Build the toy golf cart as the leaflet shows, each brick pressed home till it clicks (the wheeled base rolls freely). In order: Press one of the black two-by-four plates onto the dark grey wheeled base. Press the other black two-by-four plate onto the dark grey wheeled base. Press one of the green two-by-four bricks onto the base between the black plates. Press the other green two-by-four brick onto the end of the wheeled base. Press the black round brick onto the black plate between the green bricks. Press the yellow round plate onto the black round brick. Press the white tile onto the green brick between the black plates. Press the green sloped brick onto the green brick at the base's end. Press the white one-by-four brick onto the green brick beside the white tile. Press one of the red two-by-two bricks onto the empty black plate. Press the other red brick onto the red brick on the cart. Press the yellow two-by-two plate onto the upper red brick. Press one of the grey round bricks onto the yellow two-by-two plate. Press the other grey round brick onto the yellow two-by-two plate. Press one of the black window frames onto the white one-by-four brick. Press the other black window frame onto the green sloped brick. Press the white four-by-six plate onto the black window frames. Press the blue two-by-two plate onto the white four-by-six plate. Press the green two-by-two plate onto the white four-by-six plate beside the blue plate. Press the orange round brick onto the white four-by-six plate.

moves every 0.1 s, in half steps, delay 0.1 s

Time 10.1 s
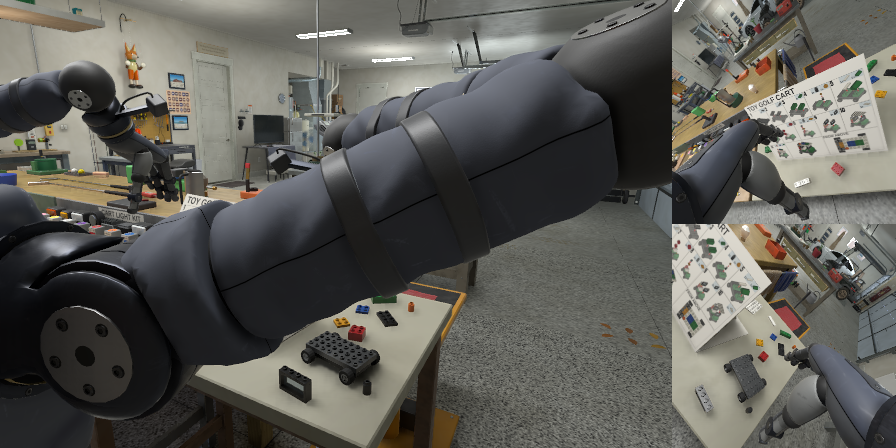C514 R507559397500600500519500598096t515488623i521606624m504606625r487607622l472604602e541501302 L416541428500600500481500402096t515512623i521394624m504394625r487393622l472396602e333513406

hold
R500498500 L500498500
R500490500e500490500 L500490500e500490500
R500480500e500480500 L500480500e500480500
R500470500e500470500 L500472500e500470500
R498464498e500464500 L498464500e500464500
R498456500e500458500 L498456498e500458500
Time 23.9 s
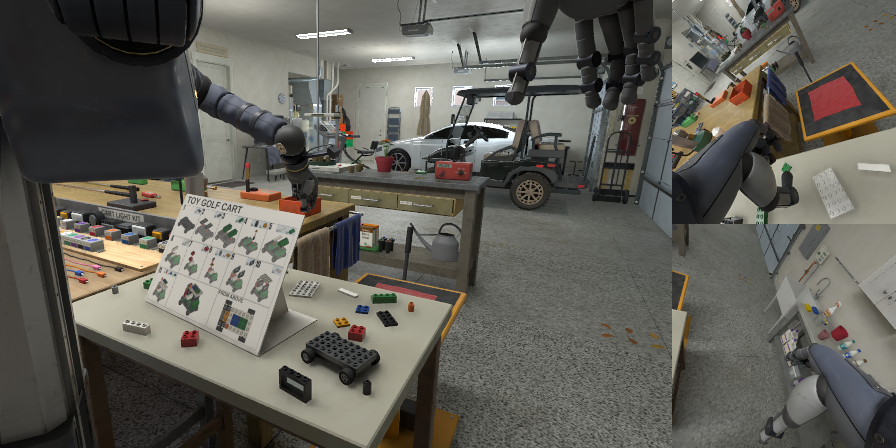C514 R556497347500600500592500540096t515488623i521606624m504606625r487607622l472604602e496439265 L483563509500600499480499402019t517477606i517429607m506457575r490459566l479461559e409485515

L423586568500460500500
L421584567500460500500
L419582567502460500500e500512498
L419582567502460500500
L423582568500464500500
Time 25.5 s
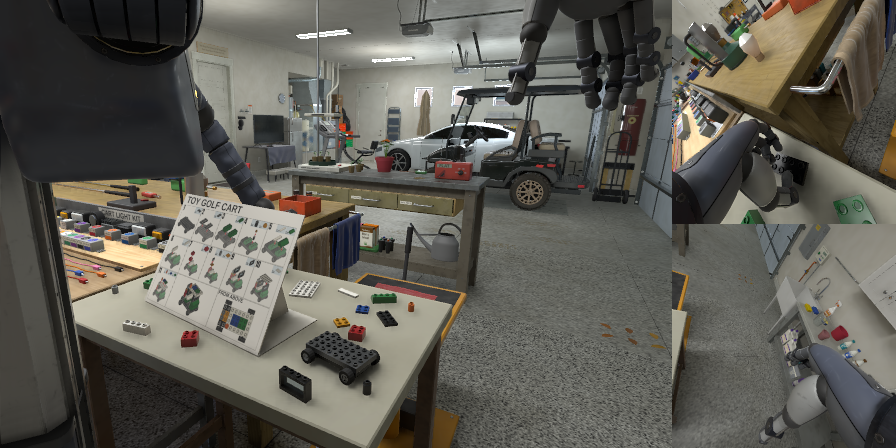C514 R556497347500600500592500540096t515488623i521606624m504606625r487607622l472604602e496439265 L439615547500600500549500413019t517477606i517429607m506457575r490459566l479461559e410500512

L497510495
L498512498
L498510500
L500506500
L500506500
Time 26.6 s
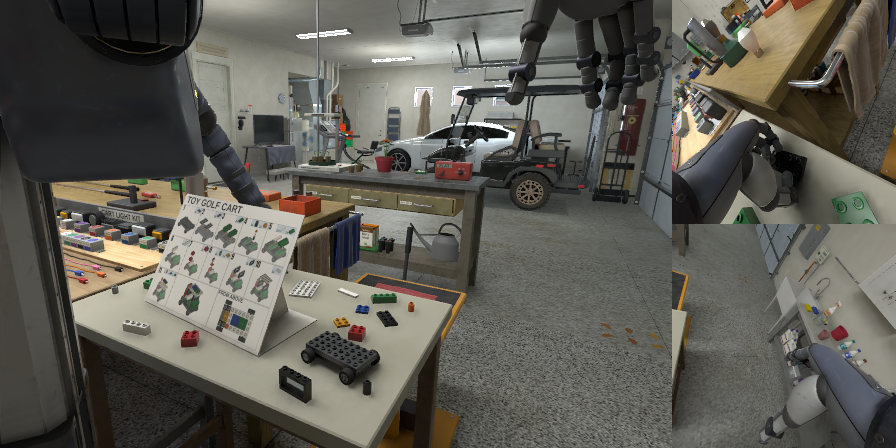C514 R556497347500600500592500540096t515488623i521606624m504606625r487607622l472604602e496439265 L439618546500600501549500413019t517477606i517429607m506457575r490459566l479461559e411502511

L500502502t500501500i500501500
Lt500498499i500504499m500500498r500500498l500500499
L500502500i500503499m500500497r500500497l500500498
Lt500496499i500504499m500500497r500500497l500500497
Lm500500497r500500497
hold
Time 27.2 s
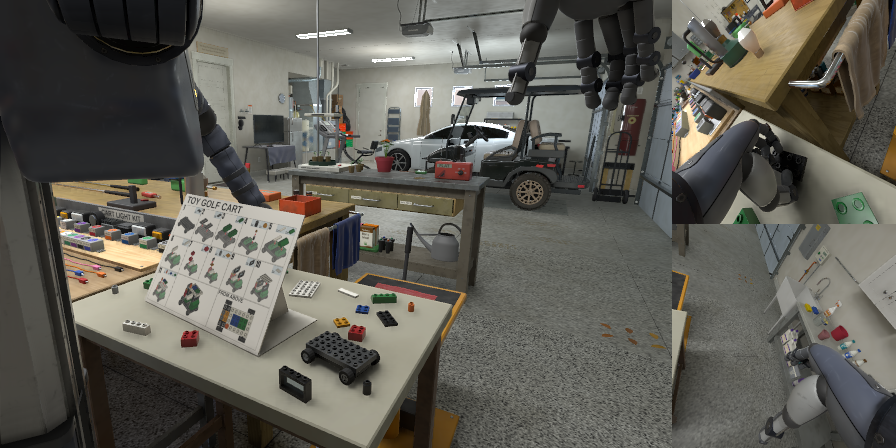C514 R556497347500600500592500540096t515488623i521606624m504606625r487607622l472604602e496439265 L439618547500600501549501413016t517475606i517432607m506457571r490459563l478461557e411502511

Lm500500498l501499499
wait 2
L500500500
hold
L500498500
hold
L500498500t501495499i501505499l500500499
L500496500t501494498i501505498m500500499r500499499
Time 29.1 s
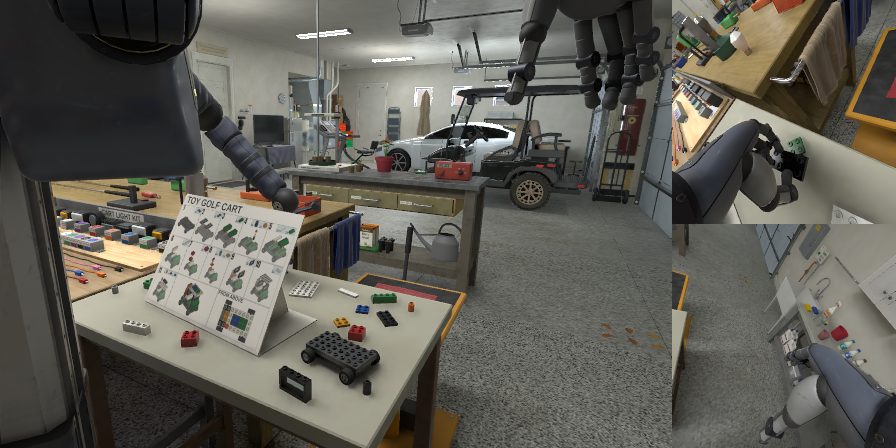C514 R555497347500600500592500540096t515488623i521606624m504606625r487607622l472604602e496439265 L464606525507599491548489413016t517474607i518433608m507455564r490457557l478458552e417499513

L598466416497526506500e573512488
L596466413501532506500e578512483
L595468407505538509500e585512476
L592468402506542511500e593512470
L585472397510548512500e594510462
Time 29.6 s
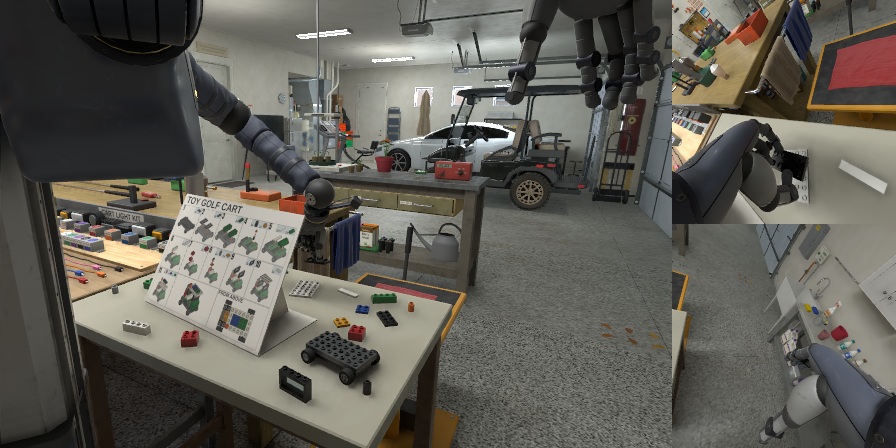C514 R555497347500600500592500540096t515488623i521606624m504606625r487607622l472604602e496439265 L491597501499599490524491403016t517474607i518433608m506455564r490458556l478458552e437501509

L578476392512554510500e593508453
L569480384515560509500e591508447
L556486378515564505500e583508443
L541492373512566500500e571510443
L529498371511568498500e561510444
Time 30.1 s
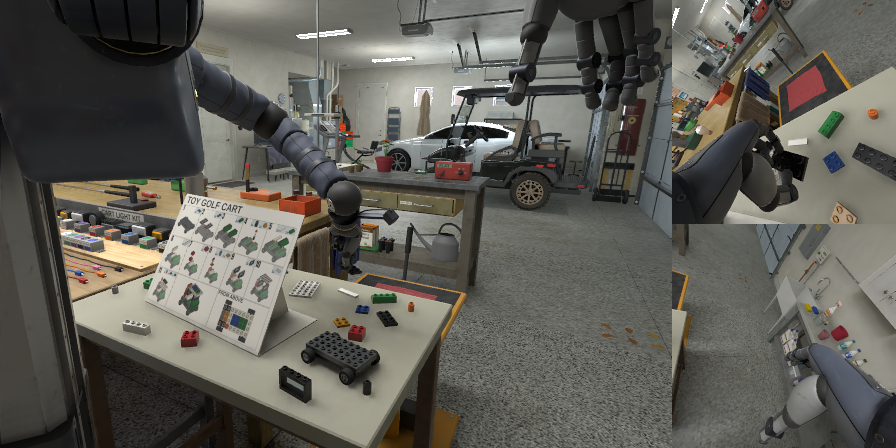C514 R556497347500600500592500540096t515488623i521606624m504606625r487607622l472604602e496439265 L511590471488599506472503404016t517474607i518433608m506455564r490458556l478458552e462504496

L518508373507568497500e550510446
L510514376501570496500e539510452
L501522378494570497500e530512458
L495530379488570498500e525512464
L492540385486568502500e520512467
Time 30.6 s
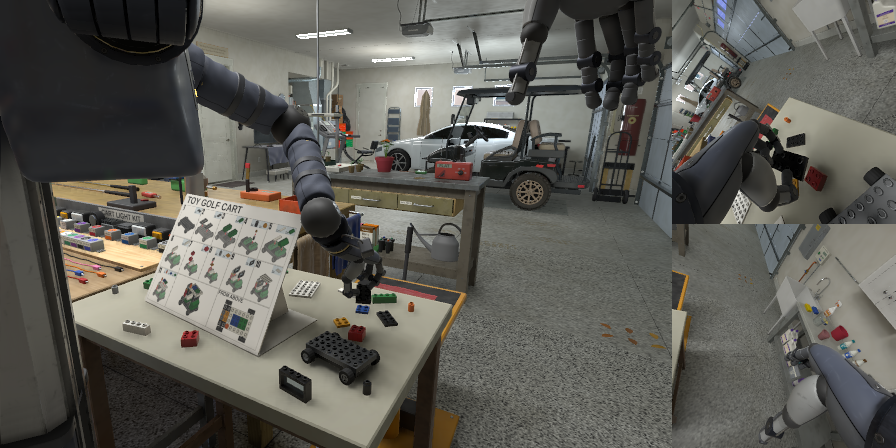C514 R556497347500600500592500540096t515488623i521606624m504606625r487607622l472604602e496439265 L516593436499599515419508442016t517474607i518433608m506455564r490458556l478458552e476507482

L490546393483564503500e504524474
L494548418485552505500e488536486
L495546446487536506500e481538495
L499536473491520503500e480534499
L500524490496508501500e482526501
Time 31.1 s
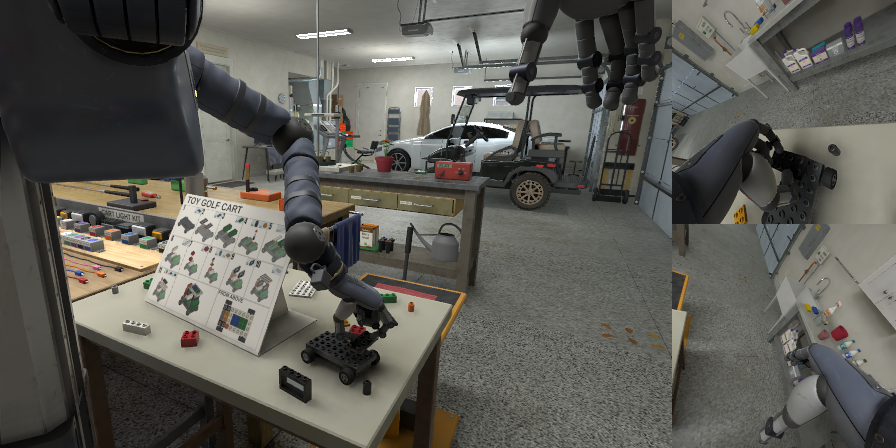C514 R556497347500600500592500540096t515488623i521606624m504606625r487607622l472604602e496439265 L515604412501600503401501488016t517474607i518433608m506455564r490458556l478458552e476514475

L500514498
L500508502
hold
hold
L500500500
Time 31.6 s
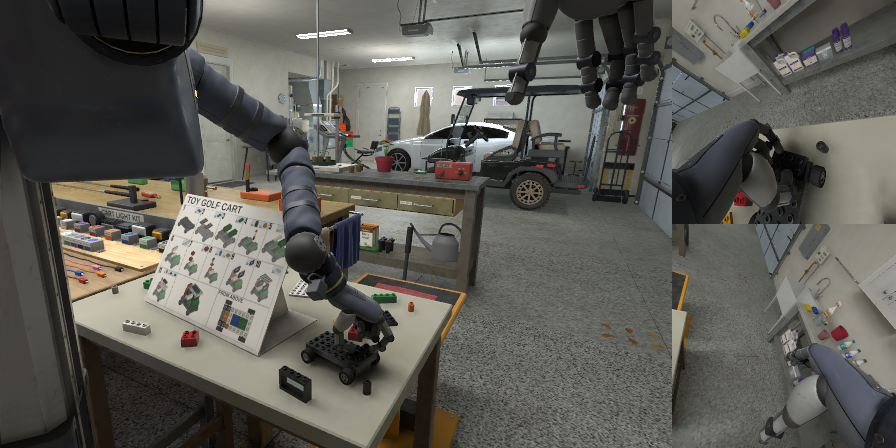C514 R556497347500600500592500540096t515488623i521606624m504606625r487607622l472604602e496439265 L514609409500600501400500494016t517474607i518433608m506455564r490458556l478458552e474518475

hold
hold
L496498499
L492496501
L494496501
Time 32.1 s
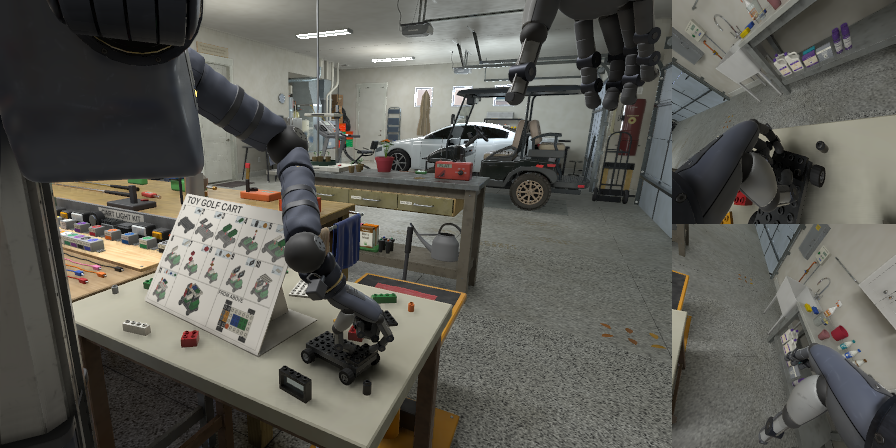C514 R556497347500600500592500540096t515488623i521606624m504606625r487607622l472604602e496439265 L514608409500600500400500494016t517474607i518433608m506455564r490458556l478458552e474518475

hold
hold
L502502502
L502504502
L502504502
L500506500
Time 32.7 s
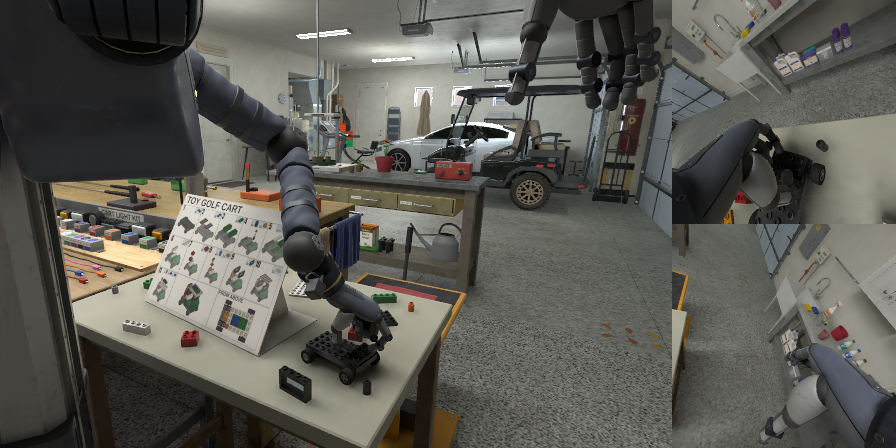C514 R556497347500600500592500540096t515488623i521606624m504606625r487607622l472604602e496439265 L513608409500600500400500494016t517474607i518433608m506455564r490458556l478458552e473518475

L498508500
L498512500498500500500
L496516499
L496520501
L494524501
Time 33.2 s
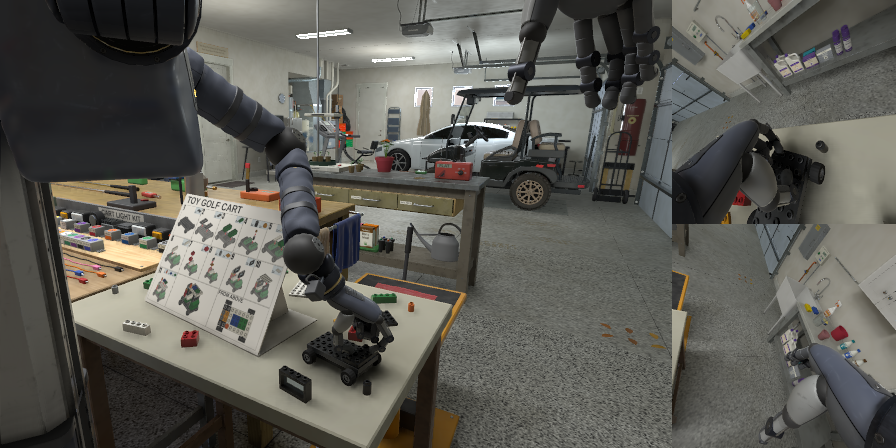C514 R555497347500600500592500540096t515488623i521606624m504606625r487607622l472604602e496439265 L514609409501600500400501494016t517474606i518432607m506455564r490458556l478458552e473519475

L493526503
L494526501
L493528503
L491532503
L502500502500500500500
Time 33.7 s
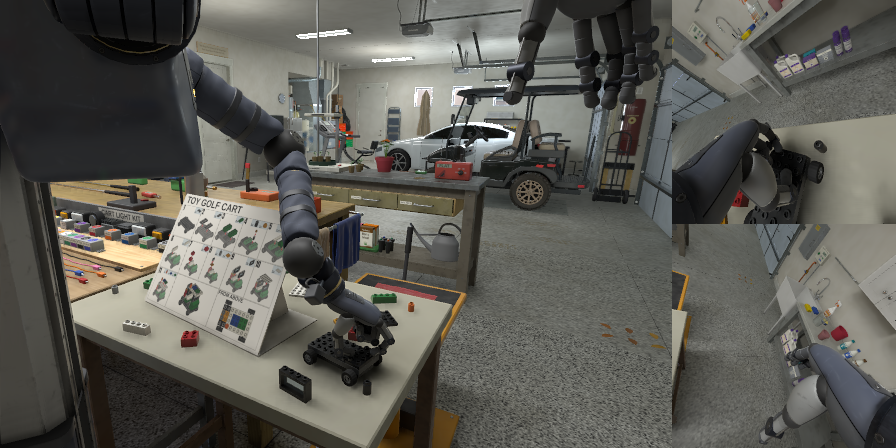C514 R555497347500600500592500540096t515488623i521606624m504606625r487607622l472604602e496439265 L514611409502600499400502494016t517474605i518431605m506455564r490458556l478458552e472520475

hold
hold
hold
hold
hold
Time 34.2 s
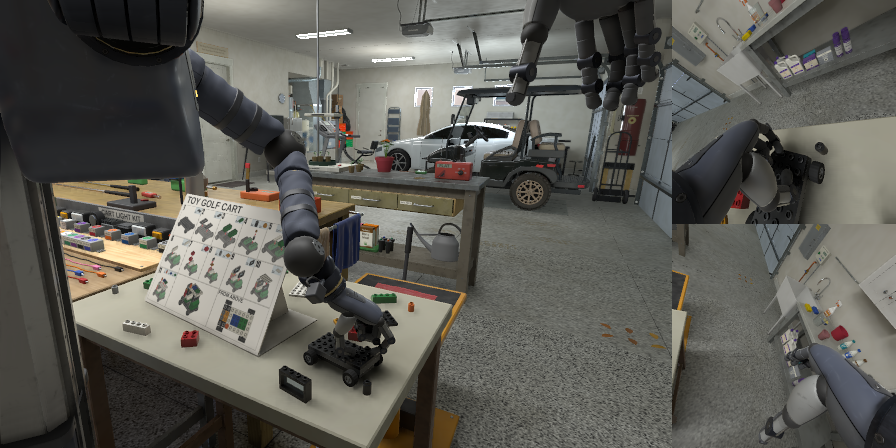C514 R556497347500600500592500540096t515488623i521606624m504606625r487607622l472604602e496439265 L515610409502600499400502494016t517474606i518432607m506455564r490458556l478458552e472520475

L498502502
L498500500
L500500500
hold
hold
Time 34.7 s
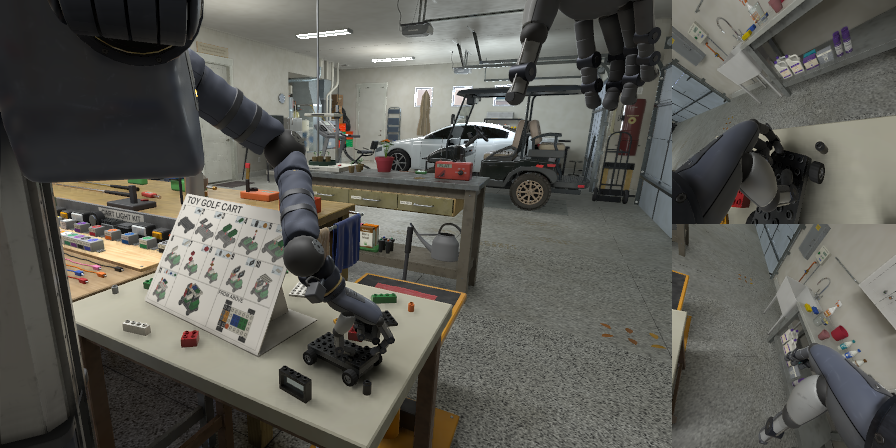C514 R556497347500600500592500540096t515488623i521606624m504606625r487607622l472604602e496439265 L515610409502600499400502494016t517474606i518433608m506455564r490458556l478458552e472520475

hold
hold
hold
Lt500492497i501508497m500500499l500500499
Lt500497499i500503499l500500499
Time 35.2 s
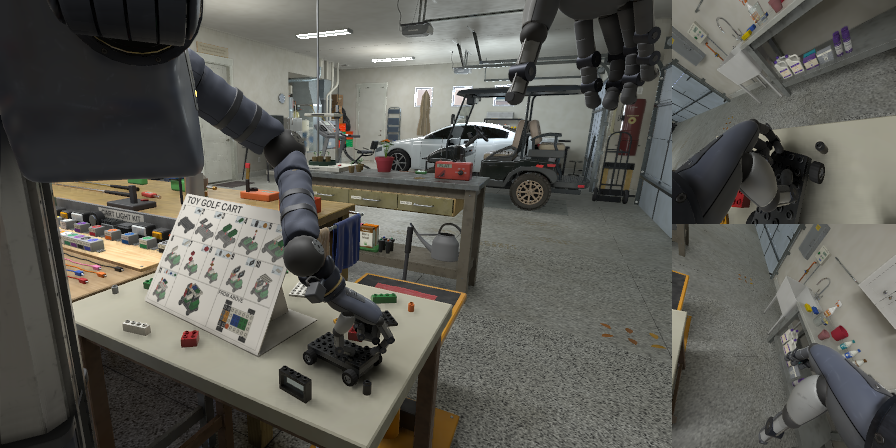C514 R556497347500600500592500540096t515488623i521606624m504606625r487607622l472604602e496439265 L514610409502600499400502494016t517474607i518433608m506455564r490458556l478458552e472520475

Lt500501500i500499500m500500501l500500501
Lt500503500i500498500m500500501l500500501
Li500497500
Lm500501502r500501502l500500501
Lm500501505r500500504l501502503
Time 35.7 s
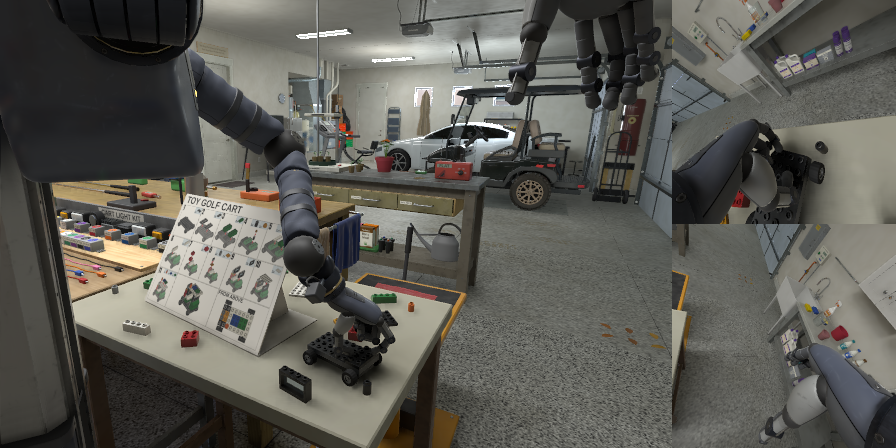C514 R556497347500600500592500540096t515488623i521606624m504606625r487607622l472604602e496439265 L514610409502600499400502494019t517477607i517430608m506455564r490458556l478458552e472520475

Lm500501507r500501503l502503504
Lm500500506r500501506l501501505
Lm500500505
L500498500r500501505l500500503
L502492500499502504500r500500502
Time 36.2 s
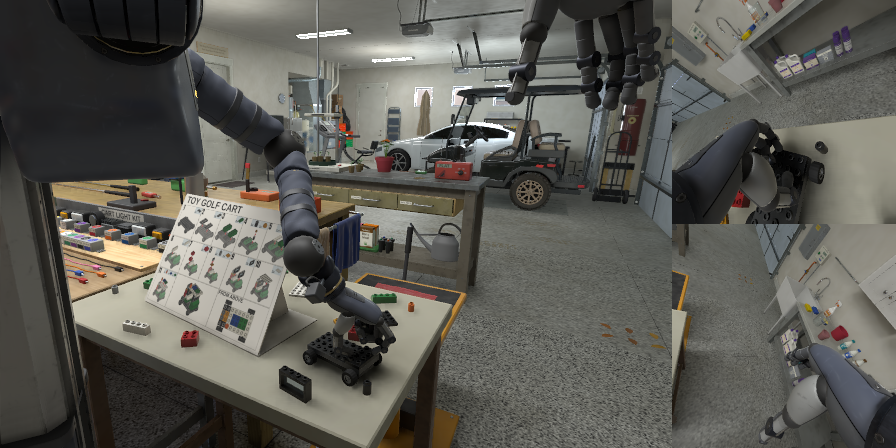C514 R556497347500600500592500540096t515488623i521606624m504606625r487607622l472604602e496439265 L514610409502600499400502494019t517477607i517430608m506457573r490459564l478460558e472520475

L508486503501504508500r500500501
L520484512499506516500e524462504
L535484522499506528500e532448504
L560486551501498539500e521458506
L578490575502484545500e506488501
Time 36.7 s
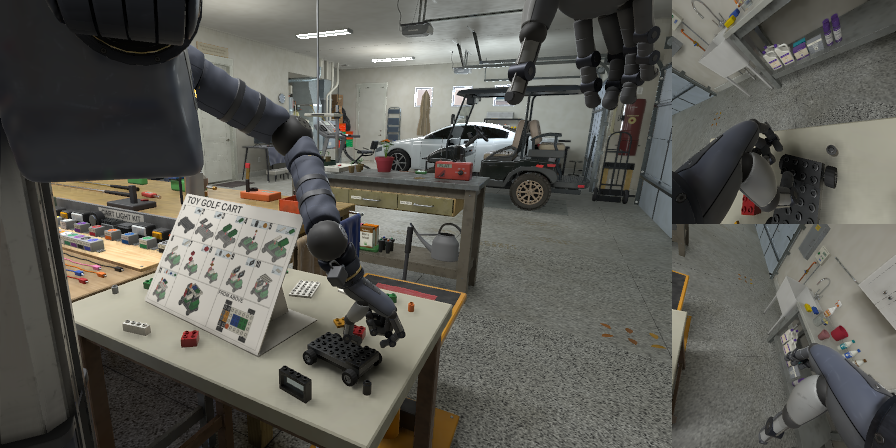C514 R555497347500600500592500540096t515488623i521606624m504606625r487607622l472604602e496439265 L518607412489599499401489498019t517477607i517430608m506457574r490460565l479461559e476512476

L576498590503468539500e501508492
L561508594505456527500
L545514589510448512500
L534516581514444500500
L522518573517442493500
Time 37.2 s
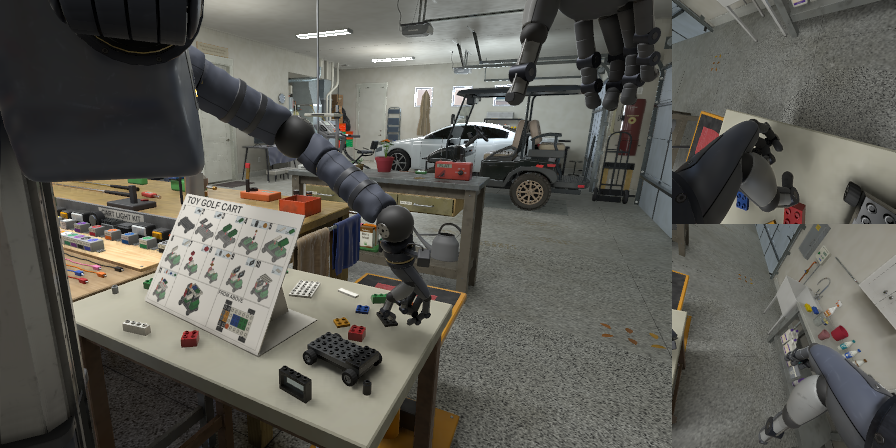C514 R556497347500600500592500540096t515488623i521606624m504606625r487607622l472604602e496439265 L536607437462592493416462461019t517477607i517430608m506457574r490460565l479461559e478512474

L509518565519444487500e501510492
L496520560522448479500
L486520556525452472500
L475518550520462469500
L472514542513476470500
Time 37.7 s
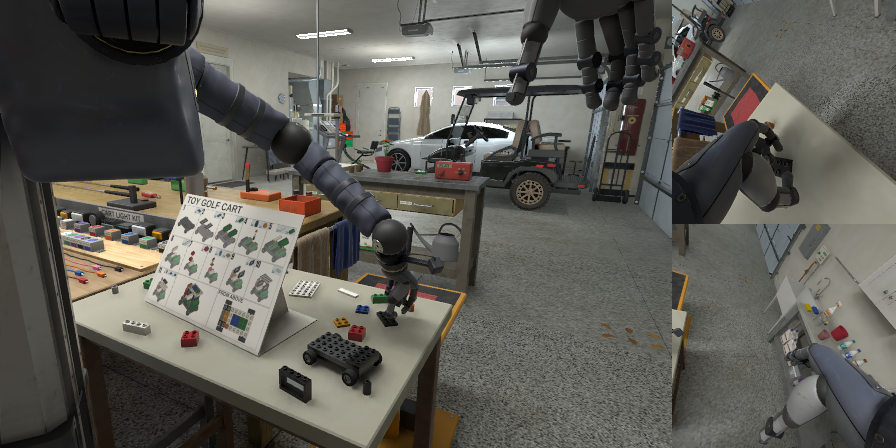C514 R556497347500600500592500540096t515488623i521606624m504606625r487607622l472604602e496439265 L537613454482598496441486420019t517477607i517429608m506457574r490460565l479461559e476516473

L478510533506488475500
L484506522503494482500
L492502511
L497500504500500498500
L500500500
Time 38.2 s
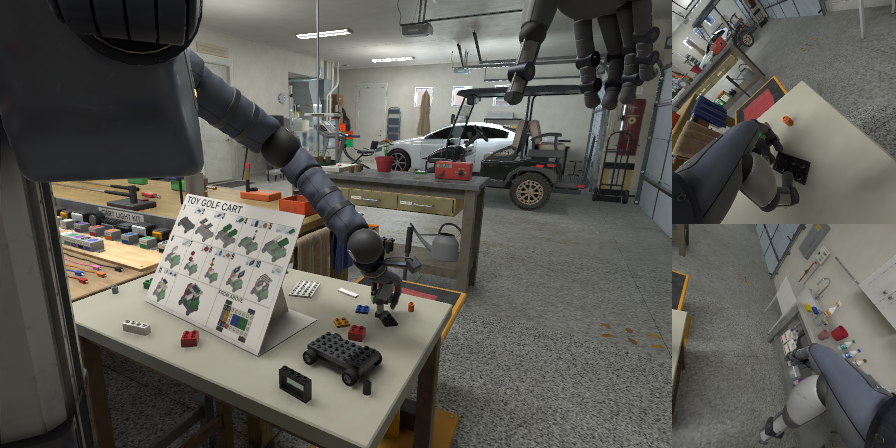C514 R555497347500600500592500540096t515488623i521606624m504606625r487607622l472604602e496439265 L533615461499600500448500415019t517477607i517429608m506457574r490460565l479461559e469518479

hold
hold
L500504500
L500508500
L498510498500500498500
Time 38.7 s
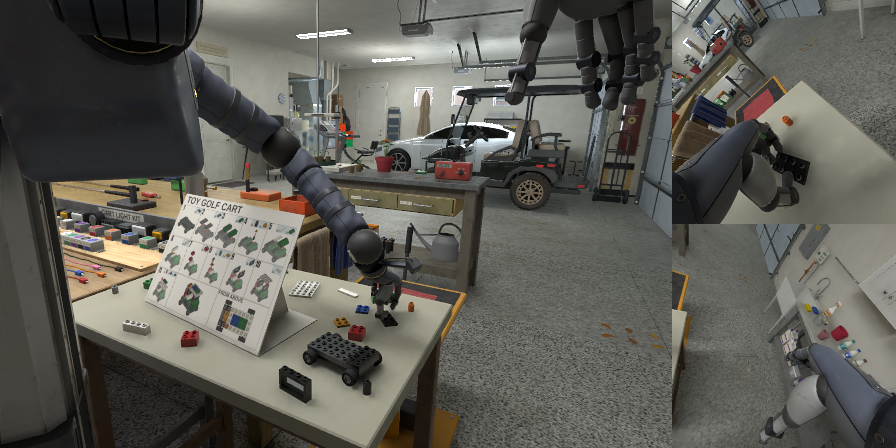C514 R556497347500600500592500540096t515488623i521606624m504606625r487607622l472604602e496439265 L533615461499600500448500415019t517477607i517429608m506457574r490460565l479461559e469519479

L498512498e501500496
L498510500
L500506502
L500506500
L500508500
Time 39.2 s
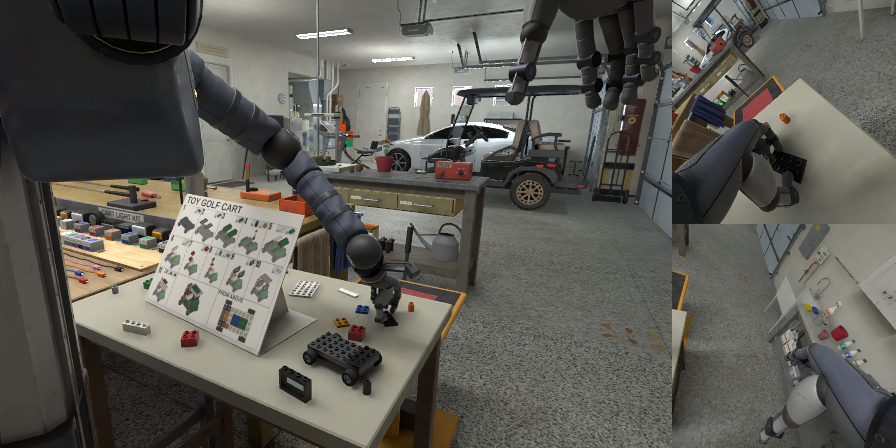C514 R555497347500600500592500540096t515488623i521606624m504606625r487607622l472604602e496439265 L533617460500600500448500415019t517477606i517429608m506457574r490460565l479461559e470519478

hold
Lt500500501
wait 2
Lt501496501i500505500
L500506502500500500500
Lt501496501i500505500
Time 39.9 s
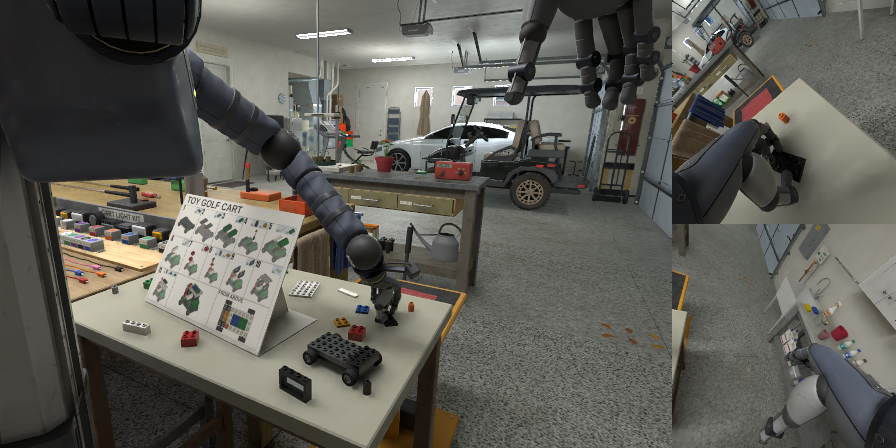C514 R555497347500600500592500540096t515488623i521606624m504606625r487607622l472604602e496439265 L533618460500600500448500415017t516476605i517431608m506457574r490460565l479461559e470520478

Li500500499
Lt500499500i500503498
Lt500497499i501506497m500500498r500500498l500500498
Lt500498500i501506498m500500497r500500497
Lm500500497r500500497l501500497
Lm500500497r500499497l501499498
Lm500500497
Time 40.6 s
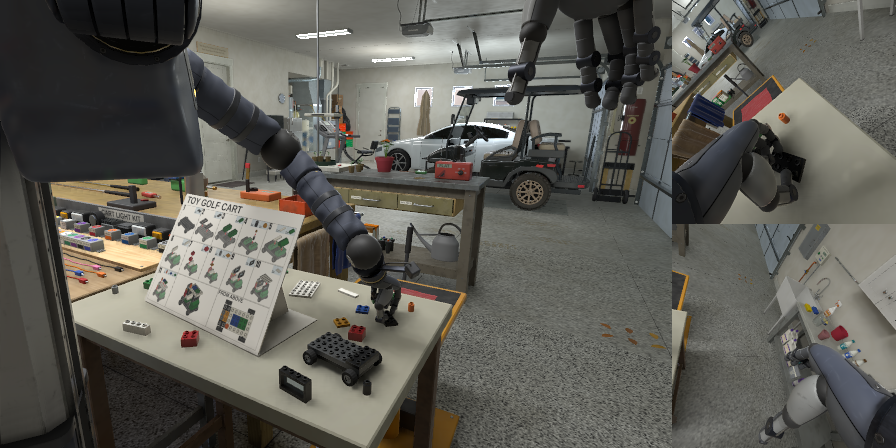C514 R555497347500600500592500540096t515488623i521606624m504606625r487607622l472604602e496439265 L533618460500600500448500415015t517474605i517432608m506457571r490460562l479461556e470520478

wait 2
L500504502
L500502502
L500500502
hold
L500498502
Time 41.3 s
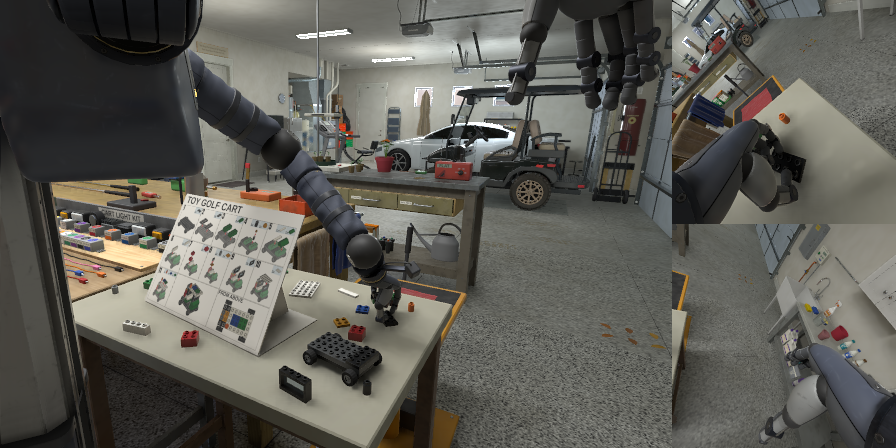C514 R556497347500600500592500540096t515488623i521606624m504606625r487607622l472604602e496439265 L533617460500600500448500415015t517474606i517432608m506457568r490459561l479460555e470520478

L498496500500502502500
L500494498497504504500t501497499i501505498
L502488490494506509500t501496499i501503499l500500499
L501482480493510517500t501499501i500501502m500500506r500501505l500501504
L501484482494508513500t500497501i500502502
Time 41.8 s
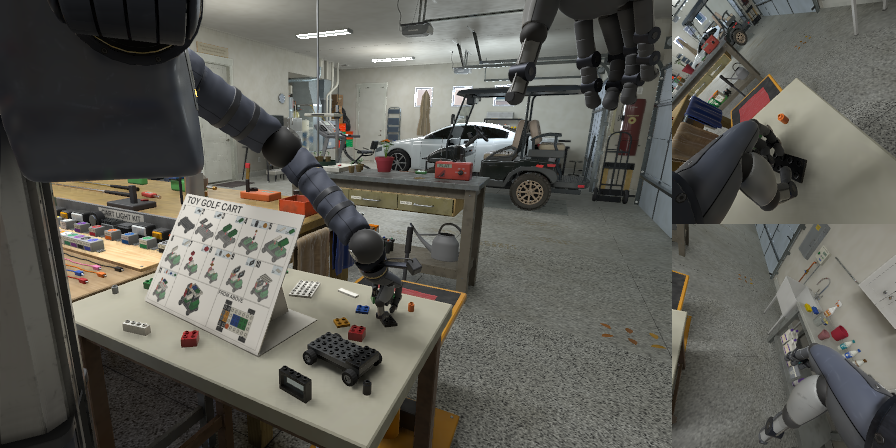C514 R556497347500600500592500540096t515488623i521606624m504606625r487607622l472604602e496439265 L533615459495600497445495417008t518470605i519439606m506457568r490459561l479460555e470518479

Lt500497501i500503502
Lt500496500i500505500
Lt500496500i500505500
Lt500497500i501505500
Lt500497500i501505500
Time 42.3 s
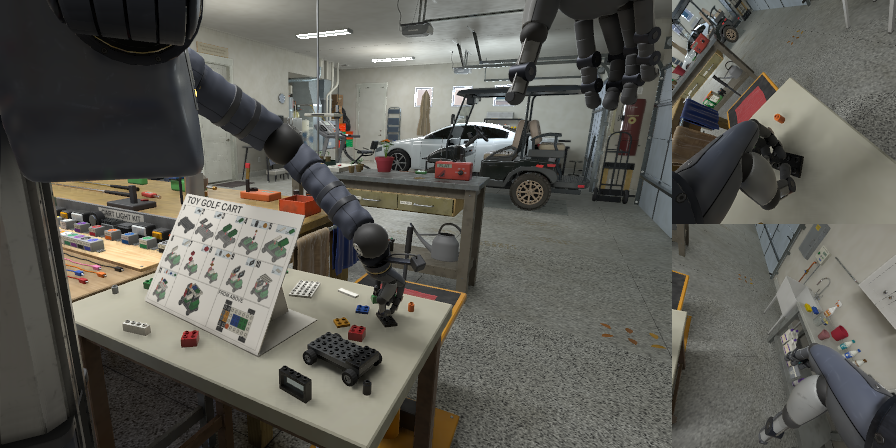C514 R556497347500600500592500540096t515488623i521606624m504606625r487607622l472604602e496439265 L533614457491599495443491418001t518466606i518443608m506457574r490460566l479461559e471517479

Lt500497500i501505500
Lt500497500
Lt500497500e511488498
Lt500496500e523472494
L500498498t500495500e532462489
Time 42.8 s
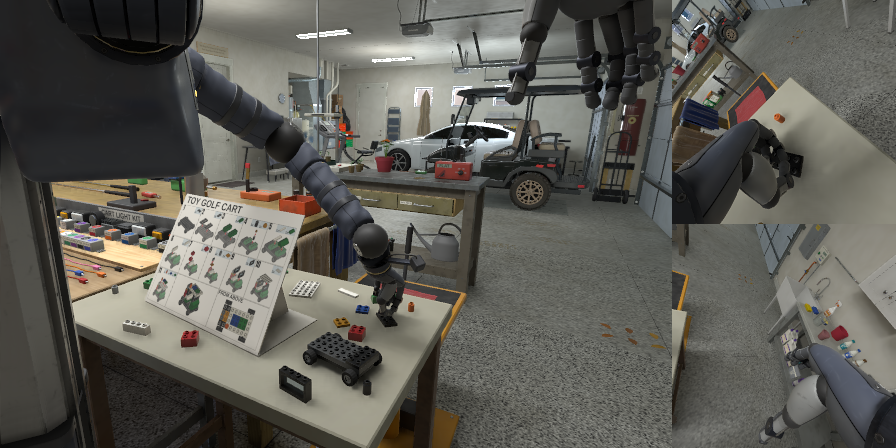C514 R556497347500600500592500540096t515488623i521606624m504606625r487607622l472604602e496439265 L533614457491599495443491418000t518462607i520449608m506457574r490460566l479461559e472516479

Lt500499499i500502499e535462486
Lt500498498i500503498m500500498r500500498l500500498e533462484
Lm500500497r500500497e534462480
Lm500500497r500500497l500500497e533462475
L500500502m500500497r500500497e529468475
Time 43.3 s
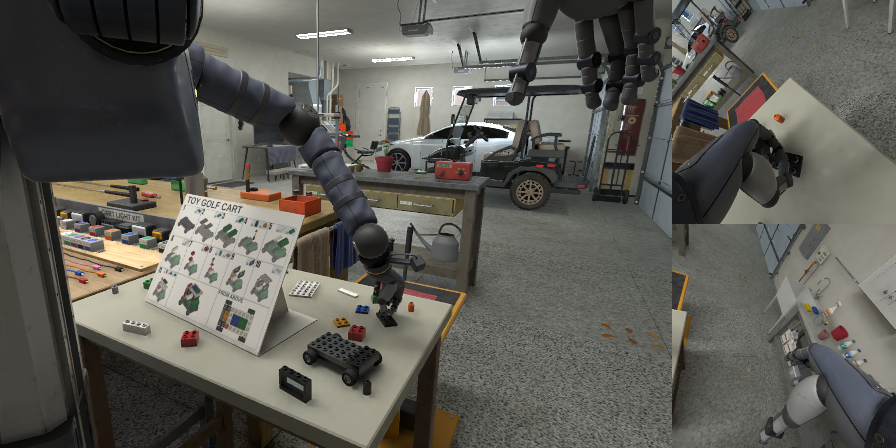C514 R556497347500600500592500540096t515488623i521606624m504606625r487607622l472604602e496439265 L533614457491599495443491418000t517460606i519449608m506456572r490460564l478461558e481505475

Lm500500497r500499498l500499498e517482485
hold
Lr500499499
hold
hold
L498496502502500498500t500499499i500501499l501500500
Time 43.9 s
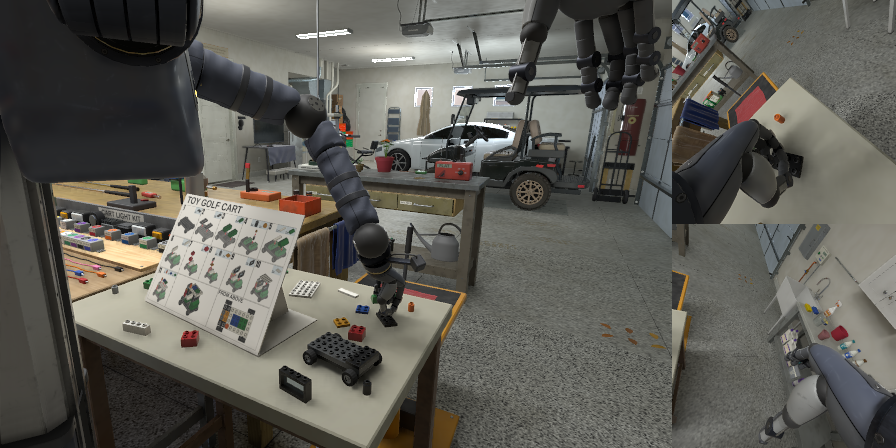C514 R556497347500600500592500540096t515488623i521606624m504606625r487607622l472604602e496439265 L533614457491599495443491418000t517460606i519449608m507456568r490459561l478460555e485501472

L500492502503498494500t500504500i500494499m500500502r500501501l501500501e492504511
L499494506503496494500t500511500i498485500r500500502l501501503e487510514
L499500508503494494500t499515500i497481500m500500502l500502503
L499504508503494494500i498486500m500500502r500500502l500501503e489516506
L499508508503494492500t500507500m500500504r500500502e487520506
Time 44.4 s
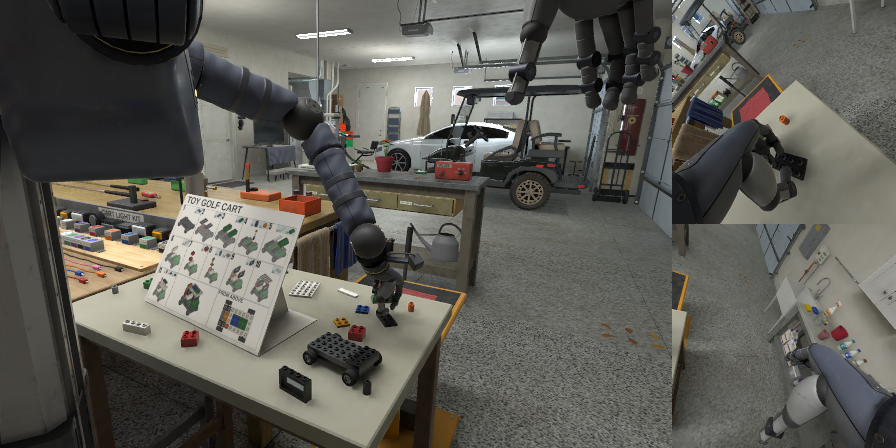C514 R556497347500600500592500540096t515488623i521606624m504606625r487607622l472604602e496439265 L533613458495600497445495417010t517470606i517435608m507456570r490459563l479461558e483502474

L497508506503496492500i500499500e489520504
L500506500503500494500t500501500r500500502e491516503
Le493510503
Lr500501501
hold
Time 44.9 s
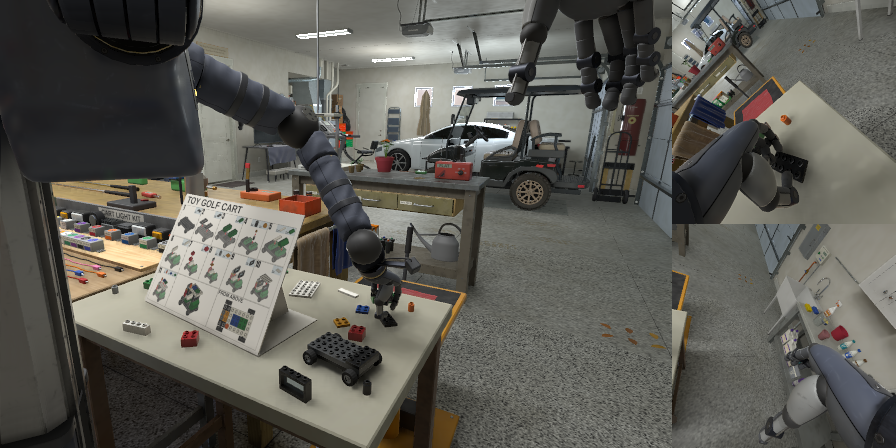C514 R556497347500600500592500540096t515488623i521606624m504606625r487607622l472604602e496439265 L533615459500600500447500415019t517477606i517429608m507457574r490459566l479461559e480507475

hold
L499504504500498498500
L499508506e491514503
L497510504e487520504
L497512504e487520502
L499510504e492516501
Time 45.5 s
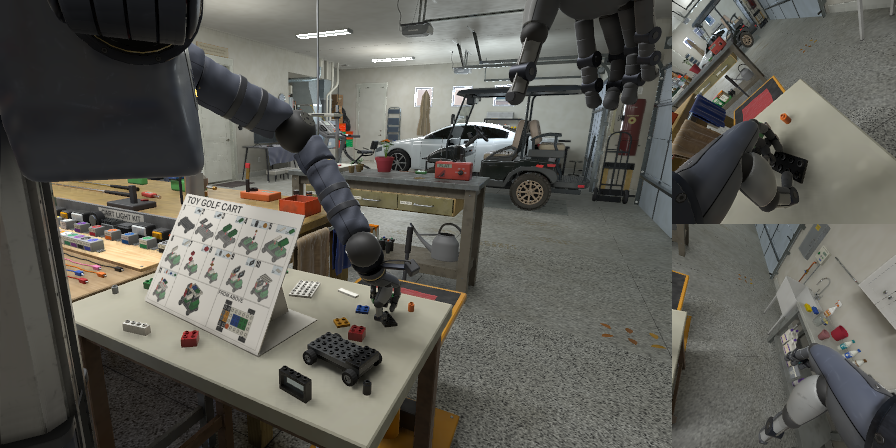C514 R556497347500600500592500540096t515488623i521606624m504606625r487607622l472604602e496439265 L533616460500600500448500415019t517477606i517429608m507456574r490460566l479461559e478509475

L500508500e492514501
L500504500e491514503
L500504500e492514501
L500504500e496508499
Le498504500
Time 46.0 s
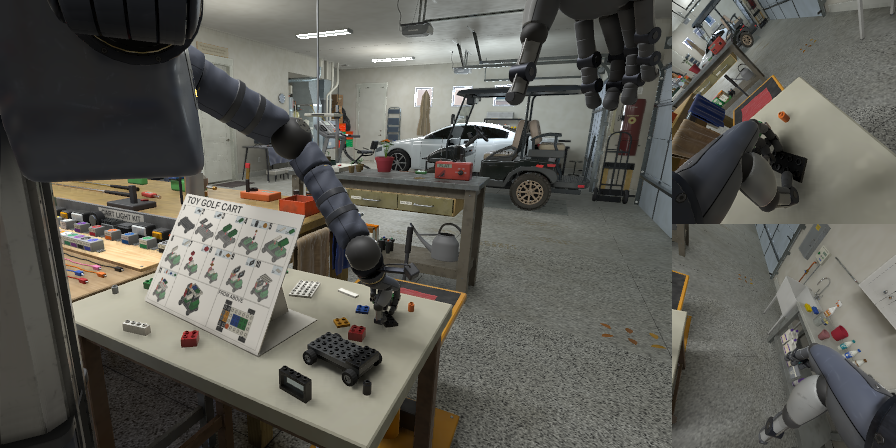C514 R556497347500600500592500540096t515488623i521606624m504606625r487607622l472604602e496439265 L533618460500600500448500415019t517477606i517429607m507456574r490460566l479461559e476513476

hold
hold
Lt501496500i501504500
Lt501495500
Lt500501500i500505500
Lt500501500i499500500
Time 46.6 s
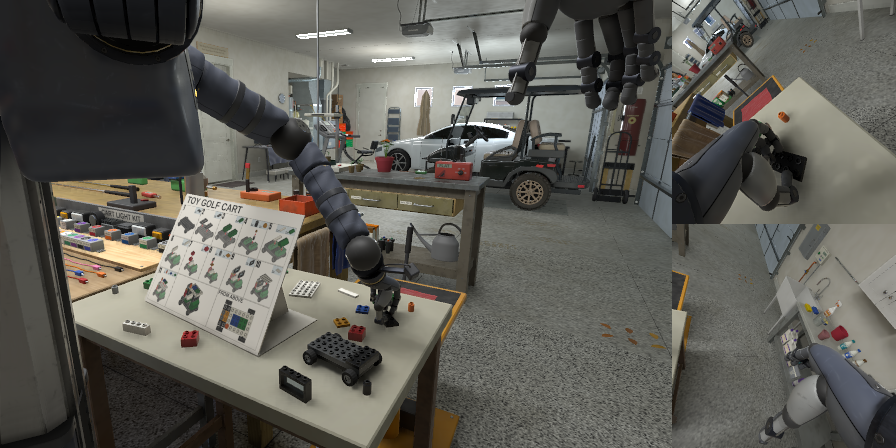C514 R556497347500600500592500540096t515488623i521606624m504606625r487607622l472604602e496439265 L533618460500600500448500415016t517475606i518432607m507456574r490460566l479461559e476514476

Lt500497499i500503499m500500499r500500499l500500499
Lm500500497r500500497l500499498
Lt500495499i500503499l501500497
Lm500500497r500500497l501500497
Lm500500497l500499498
Li501504499r499499498
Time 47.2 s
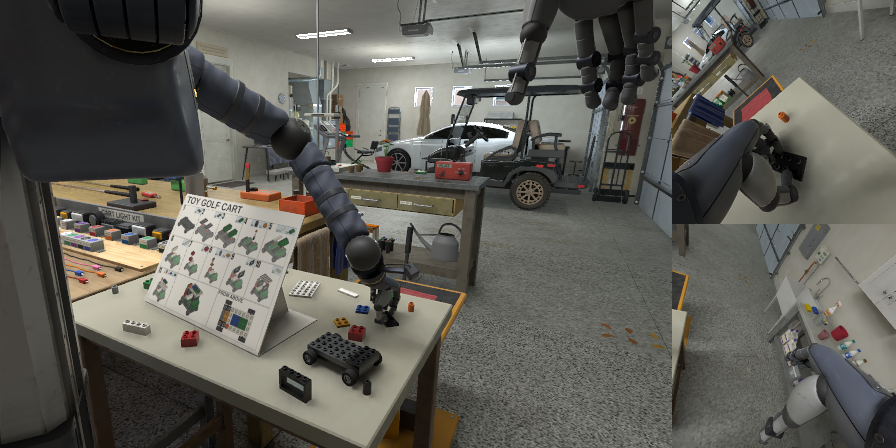C514 R555497347500600500592500540096t515488623i521606624m504606625r487607622l472604602e496439265 L533618460500600500448500415016t517475606i517432607m507456571r491460563l479461556e476514476

hold
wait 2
L500500502
L500498502
L500498500
Lt500495498i500506498
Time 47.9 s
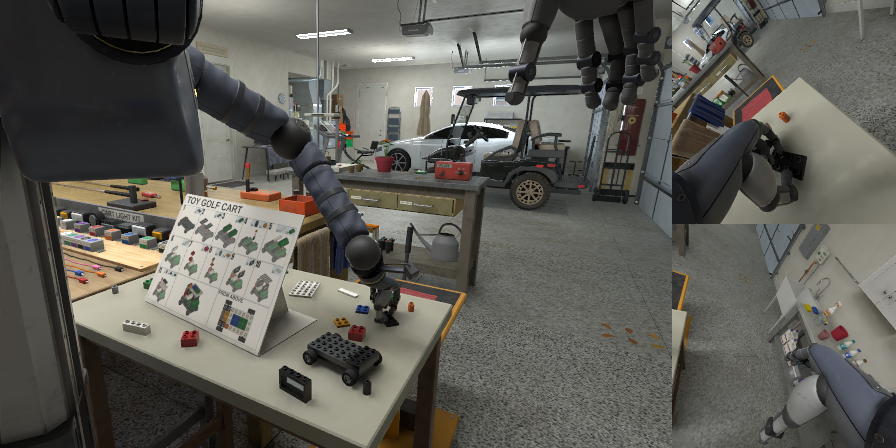C514 R556497347500600500592500540096t515488623i521606624m504606625r487607622l472604602e496439265 L533618460500600500448500415015t517475606i518432608m507456569r490459561l478460555e476513476

L500496500
L502492502498500500500t501494498i501507497m500500498r500499499l500500499
L505488505494500501500
L508482510484504501500t500493498i501508497m500500498r500499498l500500498
L510474512473510501500t500492497i502509497m500499498r500499498l501499498
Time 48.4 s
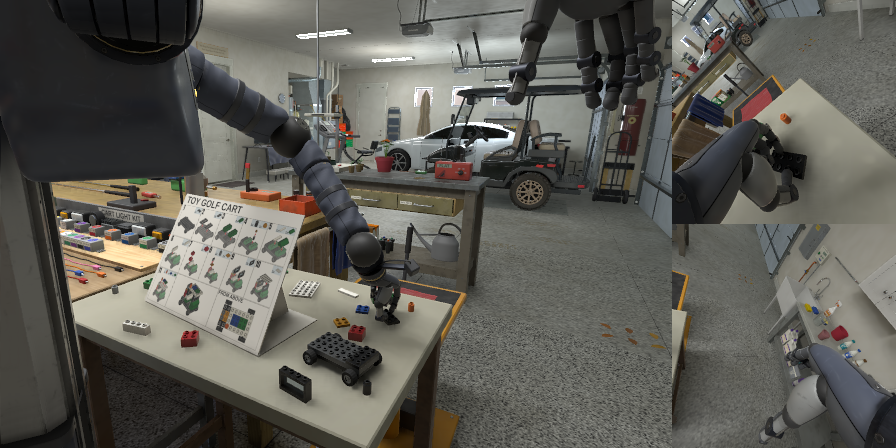C514 R556497347500600500592500540096t515488623i521606624m504606625r487607622l472604602e496439265 L533617460500600499448499415015t517475607i517432608m507456568r490459560l478460555e475512478

L510464510462522506500
L511454498458534507500t500490497i502510496m500499498r500500498l500499498
L501446470471550505500e489444541
L484444438492560501500e504446521
L465450409516560493500t500490496m500500498r500499499
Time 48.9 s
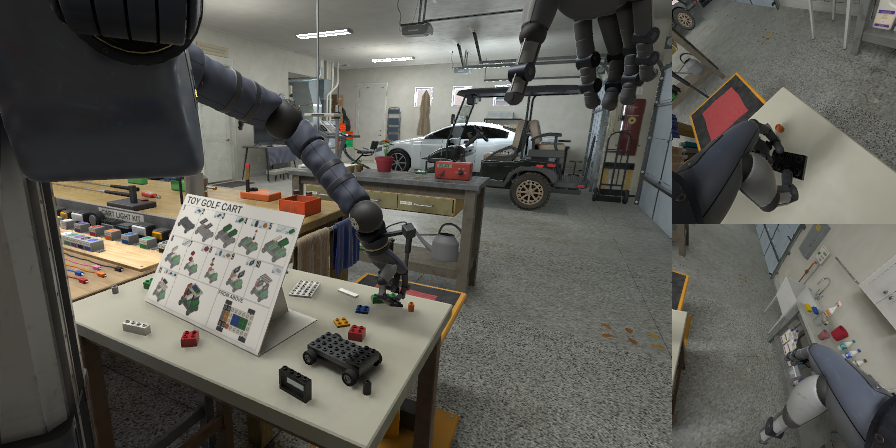C514 R555497347500600500592500540096t515488623i521606624m504606625r487607622l472604602e496439265 L535606459491595470428473436016t517475607i518433608m507455565r490458557l478458552e470501491

L451460388533552484500
L442470378545536473500
L441478376549520464500
L442488380548504460500e529598404
L439498386543494461500e504632387
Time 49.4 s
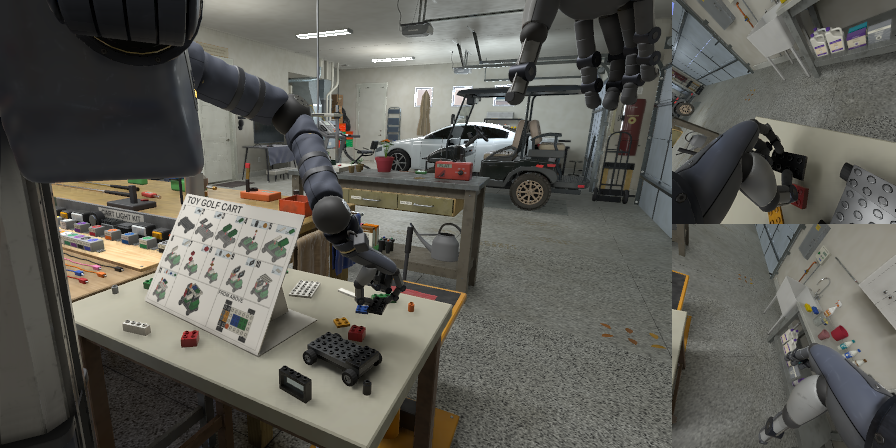C514 R555497347500600500592500540096t515488623i521606624m504606625r487607622l472604602e496439265 L522596431501600504406503467016t517475607i518433608m507455563r490457557l478458551e476502483

L429514404529494475500e467632409
L422532434510500490500e439608453
L436542485488518510500e432552527
L458544529473536526500
L478534543470538529500
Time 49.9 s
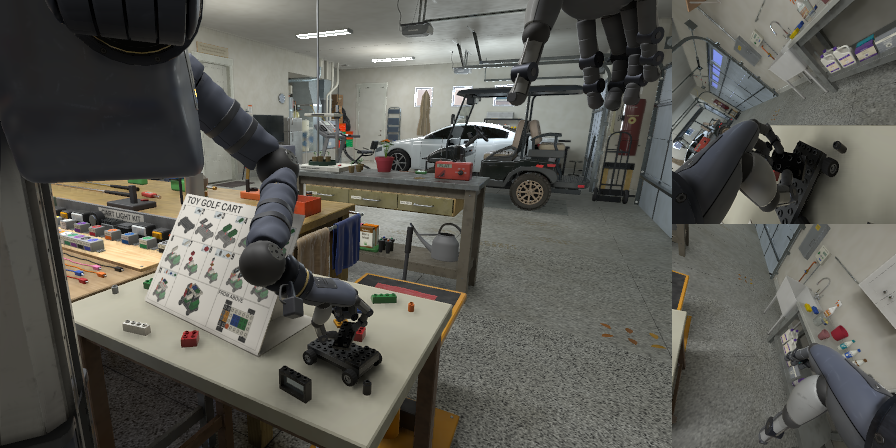C514 R556497346500600500592500540096t515488623i521606624m504606625r487607622l472604602e496439265 L505600411517596521407523472016t517475607i518433608m507455563r490457557l478458551e467529469

L490526535477530524500
L496518522485520516500
L498514510492510509500
L497510504497504506500
L498506502
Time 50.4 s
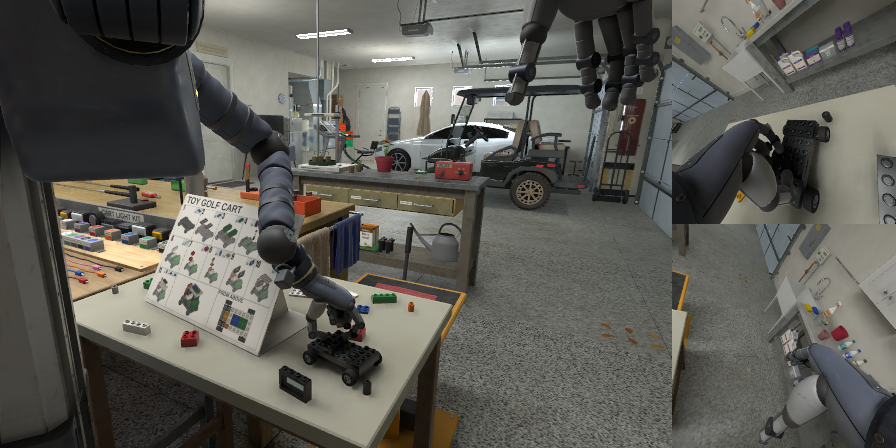C514 R556497347500600500592500540096t515488623i521606624m504606625r487607622l472604602e496439265 L502607418501600501400501494016t517475607i518433608m507455563r490457557l478458551e462520485

L499504504
hold
hold
L500498500500502500500
hold
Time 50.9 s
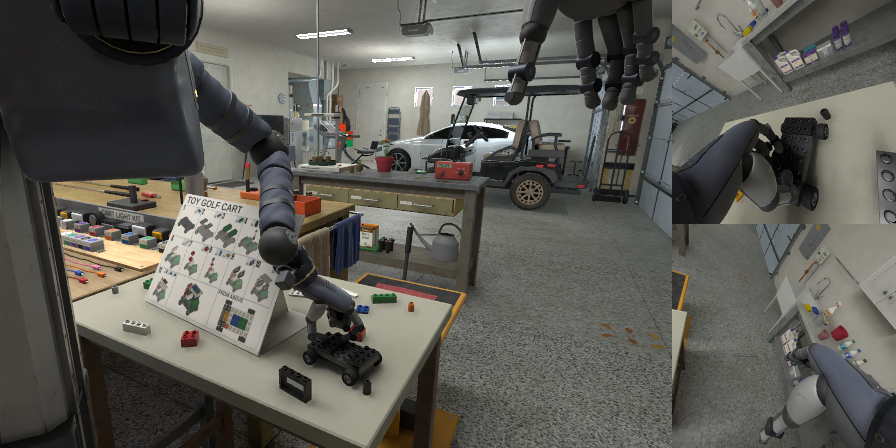C514 R556497347500600500592500540096t515488623i521606624m504606625r487607622l472604602e496439265 L501608418500600501400500495016t517475607i518433608m507455563r490457557l478458551e461520486

L500500500500500500500
hold
L502500500500502500500
L504498501498504500500
L504500501498504500500
